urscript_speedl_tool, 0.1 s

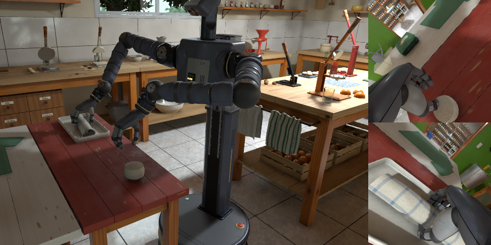R -521 560 1450, -14 98 -11, -79 -17 -59, 58, tips 15 11 125, 21 84 126, 4 84 125, -12 83 122, -28 84 110. L -198 451 981, 0 100 0, 95 0 32, 31, tips 15 -24 124, 21 -70 126, 4 -70 125, -13 -71 122, -27 -73 109. Base. Camera 588, 1 35 94, 100 -2 0

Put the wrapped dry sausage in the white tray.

speedl(in_tool([0.000, 0.000, 0.000, 0.00, 0.00, 0.00]), a=5) # right
rq_move(91) # right
set_thumb([0.000, 0.000, 0.000]) # right
set_index([0.000, 0.000, 0.000]) # right
set_middle([0.000, 0.000, 0.000]) # right
set_ring([0.000, 0.000, 0.000]) # right
set_little([0.000, 0.000, 0.000]) # right
speedl(in_tool([0.000, 0.000, 0.000, 0.00, 0.00, 0.00]), a=5) # left
rq_move(174) # left
set_thumb([0.000, 0.000, 0.000]) # left
set_index([0.000, 0.000, 0.000]) # left
set_middle([0.000, 0.000, 0.000]) # left
set_ring([0.000, 0.000, 0.000]) # left
set_little([0.000, 0.000, 0.000]) # left
set_base([0.000, 0.000, 0.00])
